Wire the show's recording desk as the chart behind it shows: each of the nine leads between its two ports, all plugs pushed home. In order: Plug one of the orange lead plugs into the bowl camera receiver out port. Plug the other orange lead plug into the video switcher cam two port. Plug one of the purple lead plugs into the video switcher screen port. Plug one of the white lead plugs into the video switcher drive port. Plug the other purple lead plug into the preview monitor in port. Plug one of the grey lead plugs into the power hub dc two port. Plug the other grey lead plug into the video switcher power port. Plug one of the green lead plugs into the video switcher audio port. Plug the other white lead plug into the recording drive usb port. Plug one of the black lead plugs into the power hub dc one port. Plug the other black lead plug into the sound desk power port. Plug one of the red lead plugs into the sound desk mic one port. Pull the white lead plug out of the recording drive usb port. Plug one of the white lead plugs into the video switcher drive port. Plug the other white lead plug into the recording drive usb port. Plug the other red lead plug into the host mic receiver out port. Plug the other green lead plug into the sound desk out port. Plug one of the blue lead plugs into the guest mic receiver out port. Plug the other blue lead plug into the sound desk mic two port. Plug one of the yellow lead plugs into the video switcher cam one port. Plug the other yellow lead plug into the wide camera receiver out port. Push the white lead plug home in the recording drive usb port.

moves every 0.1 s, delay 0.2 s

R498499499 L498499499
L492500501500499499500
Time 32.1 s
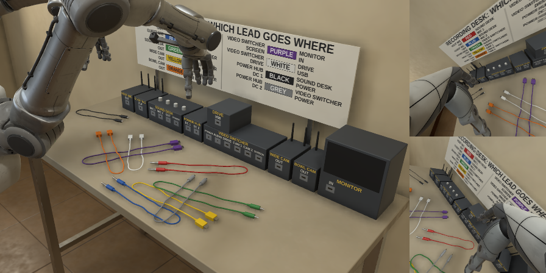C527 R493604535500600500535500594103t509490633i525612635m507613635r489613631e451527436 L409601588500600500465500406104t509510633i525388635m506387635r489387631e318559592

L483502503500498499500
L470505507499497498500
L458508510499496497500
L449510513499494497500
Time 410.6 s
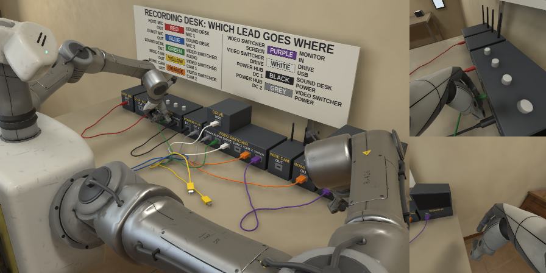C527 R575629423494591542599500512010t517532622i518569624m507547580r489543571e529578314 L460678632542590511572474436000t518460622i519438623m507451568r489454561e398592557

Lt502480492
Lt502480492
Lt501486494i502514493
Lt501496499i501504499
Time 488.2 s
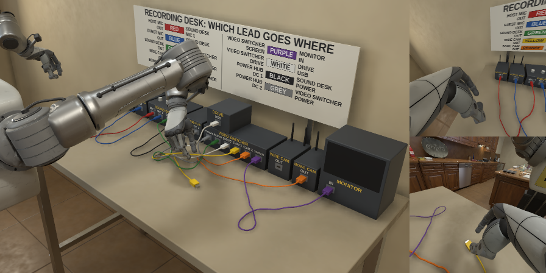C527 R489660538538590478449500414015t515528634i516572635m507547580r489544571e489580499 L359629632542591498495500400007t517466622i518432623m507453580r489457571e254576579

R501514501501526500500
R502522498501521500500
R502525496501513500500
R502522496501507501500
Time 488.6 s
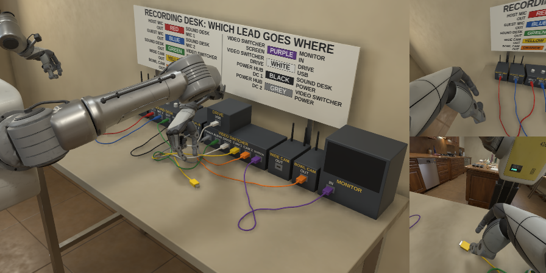C527 R488665539526590466420500440015t515528634i516572635m507547580r489544571e492589497 L359629632542591498495500400007t517466622i518432623m507453580r489457571e254576579

R502516496
R501511496
R501507497
R500504498
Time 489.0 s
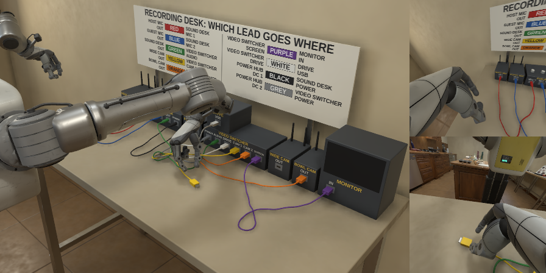C527 R489674537522591464415500448015t515528634i516572635m507547580r489544571e493594496 L359629632542591498495500400007t517466622i518432623m507453580r489457571e254576579

R500502498
hold
hold
R500500498t500499500i500502500
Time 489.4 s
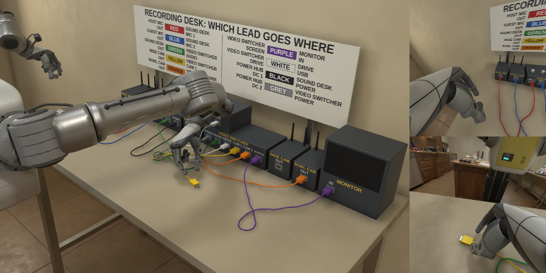C527 R489675537522591464415500447015t515528634i516572635m507547580r489544571e493595496 L359629632542591498495500400007t517466622i518432623m507453580r489457571e254576579

R501505495500499500500
R503511492500497500500
R503513492
R503512493
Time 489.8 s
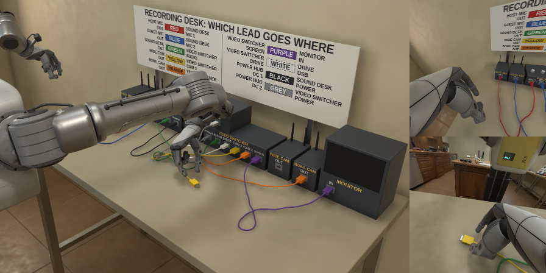C527 R490678536523591465416500446016t515528634i516574635m507547581r489544571e493596496 L359629632542591498495500400007t517466622i518432623m507453580r489457571e254576579

R502510495
R502507495
R501505496
R501503497
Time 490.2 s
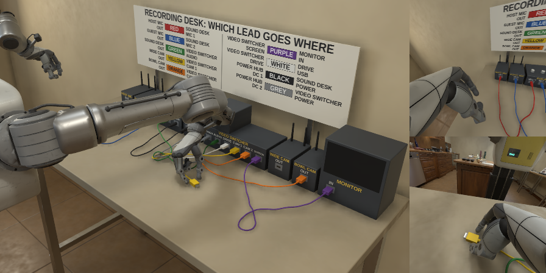C527 R491682534523591465416500445016t515528634i516574635m507547581r489544571e494598495 L359629632542591498495500400007t517466622i518432623m507453580r489457571e254576579

hold
Rt500500501
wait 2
Rt500501500
Rt501504500i500496500
Rt501505500
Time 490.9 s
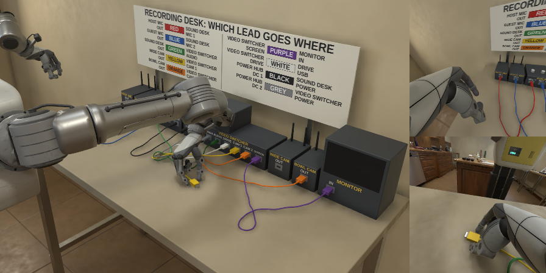C527 R491683534524591465416501445016t515528634i516574635m507547581r489544571e494599495 L359629632542591498495500400007t517466622i518432623m507453580r489457571e254576579

hold
Rt501505500i500496500
Rt501505500
Rt501506500i500496500
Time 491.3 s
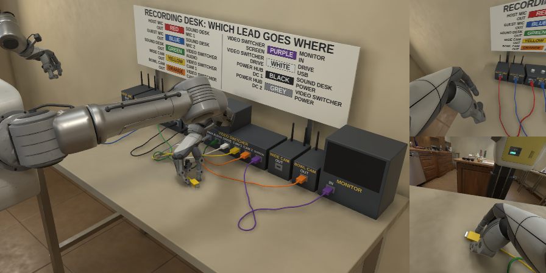C527 R491683534524591465416501445011t515531635i517570635m507547580r489544571e494599495 L359629632542591498495500400007t517466622i518432623m507453580r489457571e254576579

Rt501506499i500496500
Rt501507498i501495499
Rt502518494i503484495m500500497r500500497
Rt503528489i505474489
Rt503531487i505471487m500500496r500500497
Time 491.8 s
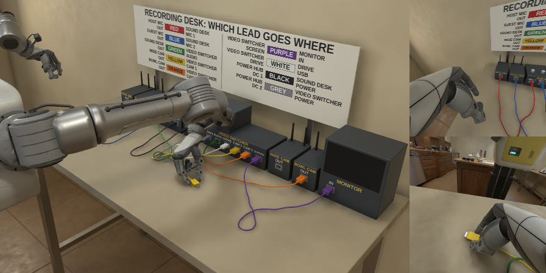C527 R491683534524591465416501445007t516534635i517567636m507547580r489544571e494599495 L359629632542591498495500400007t517466622i518432623m507453580r489457571e254576579

Rt503531487i502470486m500500497r500500497
Rt504530488i500470486m500500497r500500497
Rt504530488i503470486m500500497r500500497
Rt504530488m500500497r500501497
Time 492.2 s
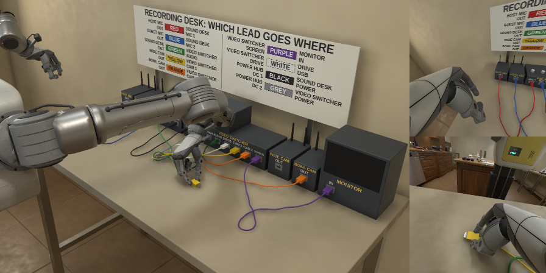C527 R491683534523591465416500445004t516536634i519566635m507547576r489544567e494599495 L359629632542591498495500400007t517466622i518432623m507453580r489457571e254576579

Rt504530488i505471487m500500497r500501497
R500500498t504530488m500500497r500501497
R500493498t504530488m500500497r500501497
R500484498t504530488m500500497
